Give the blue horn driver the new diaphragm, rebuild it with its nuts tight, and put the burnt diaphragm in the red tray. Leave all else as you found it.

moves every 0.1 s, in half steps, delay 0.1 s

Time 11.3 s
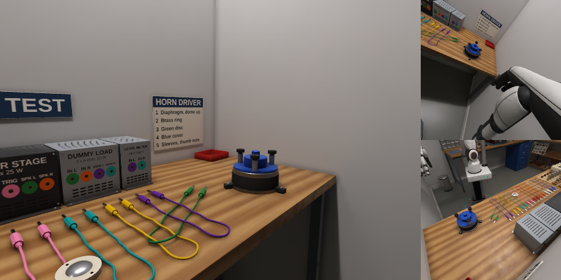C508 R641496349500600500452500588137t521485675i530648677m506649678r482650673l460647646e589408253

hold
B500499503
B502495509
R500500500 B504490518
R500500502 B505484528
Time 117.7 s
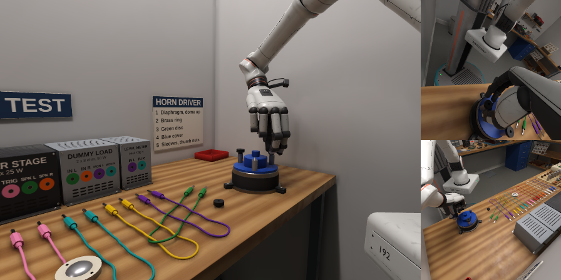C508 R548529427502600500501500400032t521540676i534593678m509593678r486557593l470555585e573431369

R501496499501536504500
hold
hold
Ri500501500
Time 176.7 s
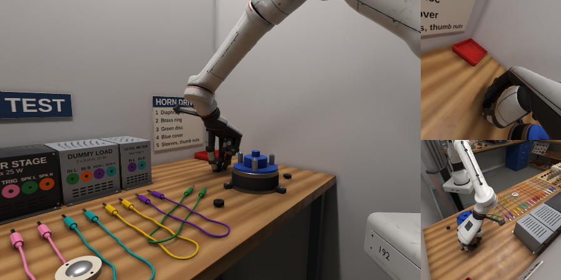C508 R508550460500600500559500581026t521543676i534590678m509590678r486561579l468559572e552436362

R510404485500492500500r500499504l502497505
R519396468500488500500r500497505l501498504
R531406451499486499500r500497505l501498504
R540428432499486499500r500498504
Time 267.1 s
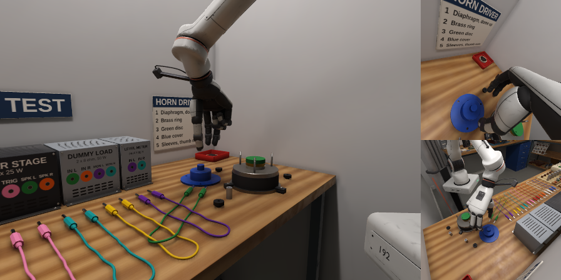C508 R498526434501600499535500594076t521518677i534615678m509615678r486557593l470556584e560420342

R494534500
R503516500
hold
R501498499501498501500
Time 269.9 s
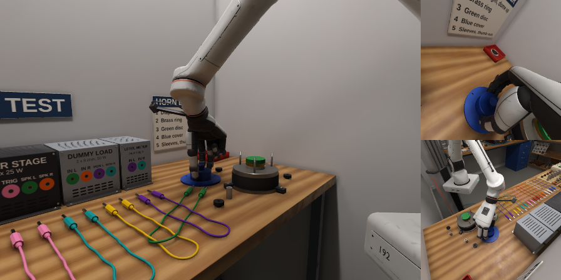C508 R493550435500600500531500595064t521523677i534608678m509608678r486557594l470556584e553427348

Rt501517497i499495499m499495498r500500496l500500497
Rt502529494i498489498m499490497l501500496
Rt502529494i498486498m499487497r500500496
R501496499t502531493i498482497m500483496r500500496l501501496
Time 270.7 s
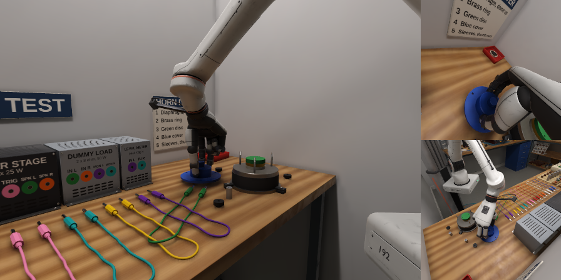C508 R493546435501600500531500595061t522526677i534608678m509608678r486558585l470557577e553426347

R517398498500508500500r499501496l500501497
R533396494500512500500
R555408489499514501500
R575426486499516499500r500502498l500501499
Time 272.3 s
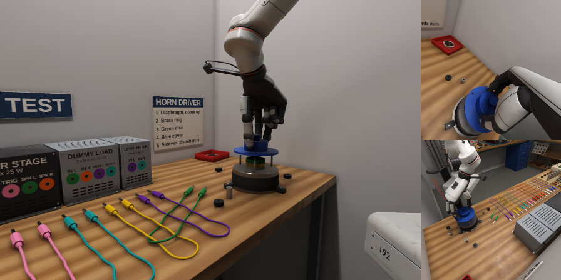C508 R535524423500600500555500584061t522526677i534608678m509608678r486560580l469559573e583409327

R500498497500500500500
R499500499500496497500
R500502497500494497500
R500504497499496499500
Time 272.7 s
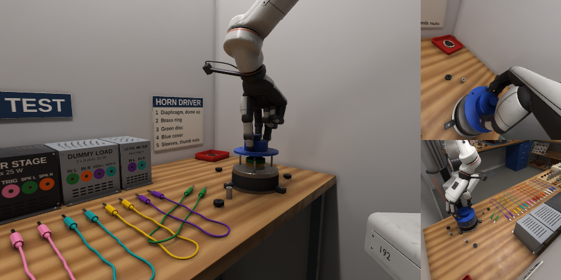C508 R535524423501600500554500584061t522526677i534608678m509608678r486560580l469559573e582409327

R500506497
R500508500t501531493r499501499
R500506500
R501504499
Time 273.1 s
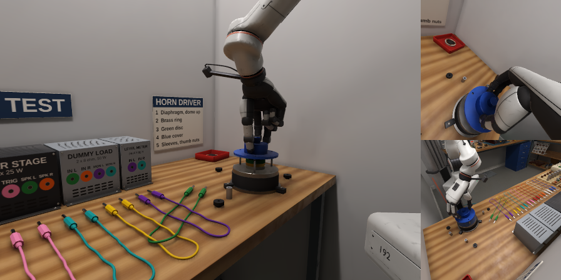C508 R535526423501600499553500585061t522526677i534608678m509608678r486560579l469560573e582410328

hold
hold
hold
R500506497
R500518497
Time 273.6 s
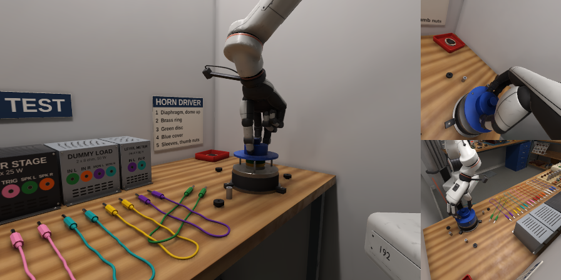C508 R535527423501600499553500585061t522526677i534608678m509608678r485561579l469560573e582410328

R501530499
R500534500
R500530497
R500518497
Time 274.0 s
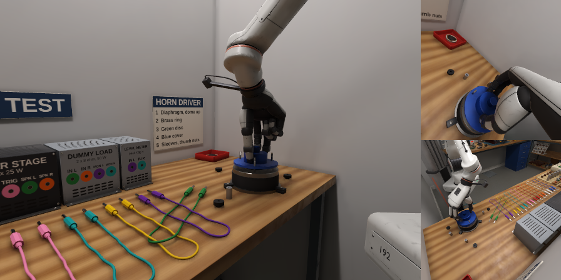C508 R535534423502600499553500585061t521526677i534608678m509608678r485561579l469560573e579411331

R501508499
hold
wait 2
R500498497t500516498i499491499m500492498
R500498497500498500500t499500500i500499500m500499500
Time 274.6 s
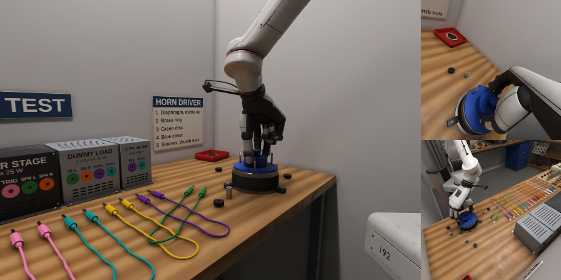C508 R535536423501600499553500585061t522526677i534608678m509608678r485561579l469560573e578411332

Rt500499500i500501500m500501500
R501496499500500500500t500499500i500502500m500502500
R500482500t500499500i500502500m500502500
R500466500t500498500i500502500m500502500
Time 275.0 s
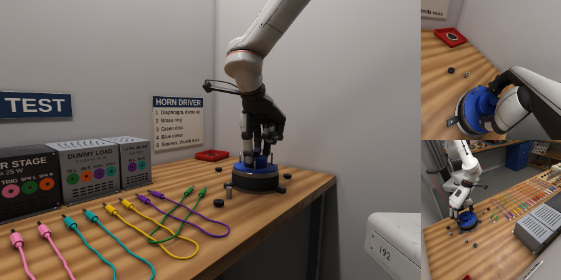C508 R535536423502600499553500585066t522523677i534611678m509610678r485561579l469560573e578411332

R501456499t500494500i500504500m500504500r500500504l501498503
R501456499t500495500i500503500r500498505l500498504
R500464500t500497500r500497510l501497508
R500472500l501499505
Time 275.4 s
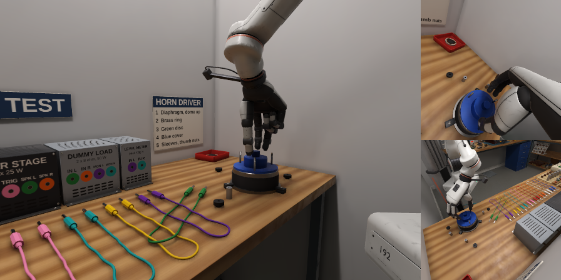C508 R535528423501600499553500585074t522519677i534614678m509614678r485560583l469558575e581410328

Rt500501500r500500505l501500504
R500496497r500500503l501500502
Rr500500503l500500502
Rl500500502
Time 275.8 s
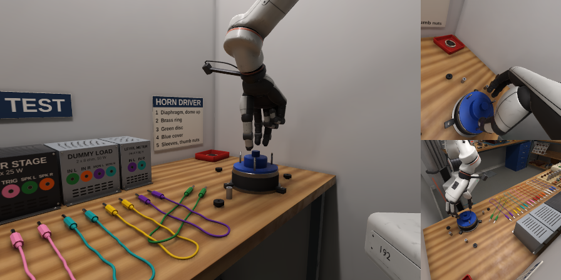C508 R535524423501600499553500585074t522519677i534614678m509614678r486558591l469556582e583409327

Rr500500502l501500502
hold
Rl501499501
R500500500
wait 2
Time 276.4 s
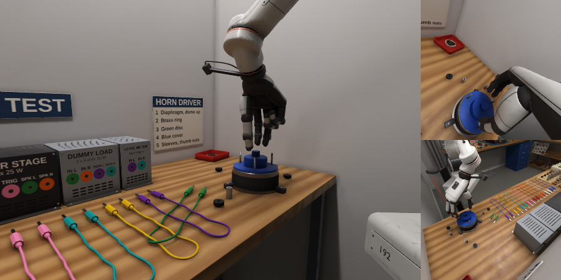C508 R535524423501600499553500585074t522519677i534614678m509614678r486557594l470556584e582409327

hold
R489492488500510500500t500506500i500494500m500494500
R477488475500522500500t500511500i500489500m500489500
R464490462501538499500t500512500i500488500m500488500
R457494455500552500500t500511500i500487500m500488500
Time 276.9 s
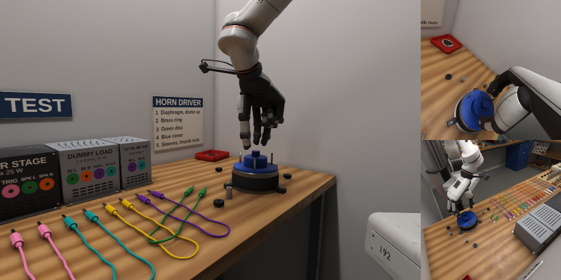C508 R533523420501600499559500581063t522524677i534608678m509608678r486557594l470555584e581410328

R453496451500562500500t500510500i500487500m500488500
R458500449500566500500t500510500i500487500m500487500
R460504449499568501500t499510500i500494500m500494500
R465508451499568501500t499504500i500496500m500495500
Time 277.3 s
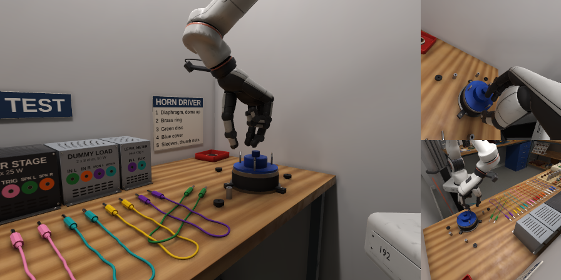C508 R524522411501600500585499552037t522536677i534593678m509594678r486557594l470555584e569414333

R467516451497568500500t500504500
R470526451497568500500t501504499i499496499m500496499r500500499l500500499
R474538458499566501500t500502500i499500500m500500499r500499500l501500500
R483548467499558501500i500501500
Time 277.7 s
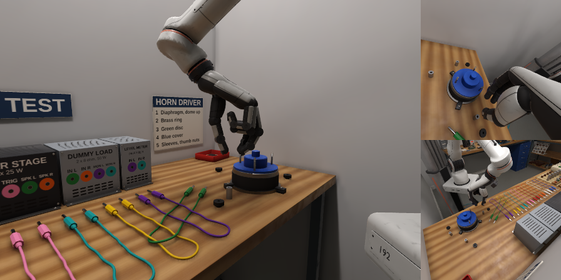C508 R516525401501600500600499503023t521544677i534588678m509588678r486557594l470555584e558420340

R491552479499550501500l500500501
R496548490499538501500
R500540494498524504500
R503532497498510504500
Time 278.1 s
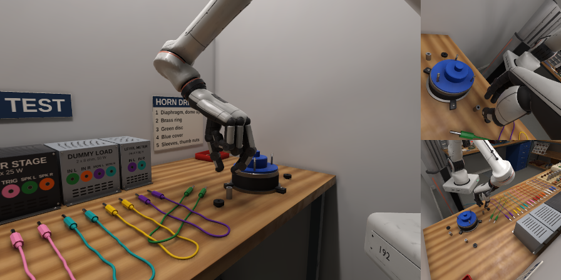C508 R513535395501600501593499463022t521545677i534588678m509588677r486557594l470555585e552426347

R503516497l501500500
Rr500501500
R500498500500500500500
hold
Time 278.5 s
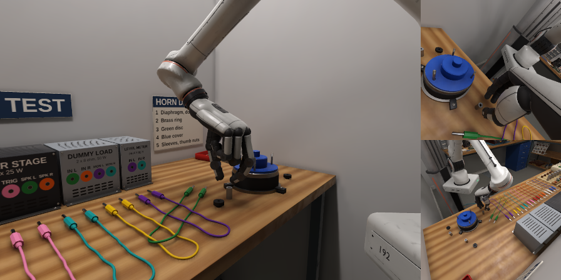C508 R512541394500600500590500456022t521545677i534588678m509588677r486557594l470555585e551428348

hold
R508512509
R511526517
R508538514
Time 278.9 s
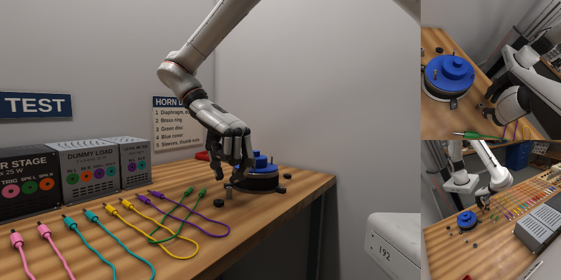C508 R513542395500600500590500456022t521545677i534588678m509588677r486557594l470556585e551428349

R503540506
R501532499
R502520496
R501508499
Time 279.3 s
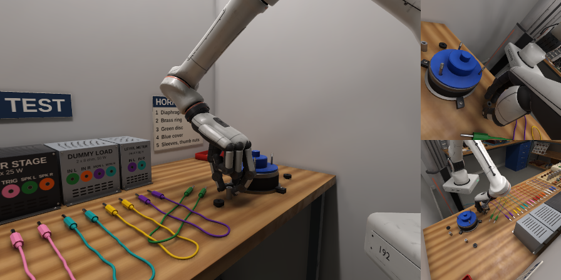C508 R514550397501600499590499456022t521545677i534588678m509588677r486557594l470556585e548432352

hold
hold
R501498499
Rt500505500i500497500m500498501
Rt500507500i500495500m500496501
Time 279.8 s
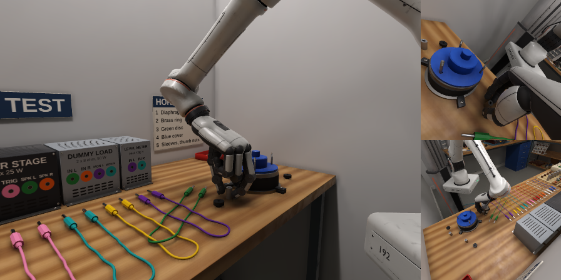C508 R514551397500600500590500456022t521545677i534588678m509588677r486557594l470556585e548432352

Rt500507499i500494500m500495500
Rt500506500i500494500m500494500
Rt500505500i500494500m500494500
Rt500502500i500494500m500495500
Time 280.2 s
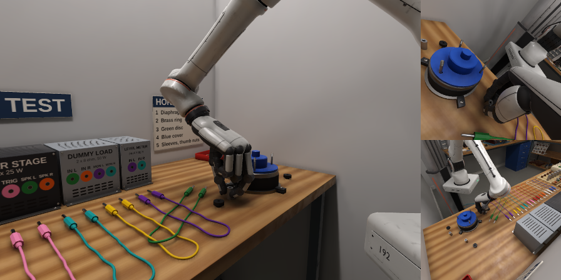C508 R514551397500600500590500456009t521553677i534582678m509583678r486557594l470556585e548432352

Rt500503499i499498499m500499499
Rt501507497i499498498m500498498r500500497l500500497
R501498499t501509497r500500496l501500496
R501488499i499496499m500496499r500500496
